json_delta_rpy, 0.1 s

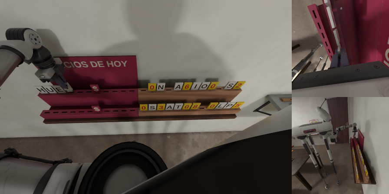R 748 194 1032, 0 -1 -100, 93 -37 0, 5. Base. Head -23 52. Camera 239 -29 1429, 56 -24 -79, -39 -92 0

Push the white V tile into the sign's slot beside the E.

{"arm": {"position": {"x": -0.2, "y": -0.4, "z": -1.7}, "grip": 0.00}}
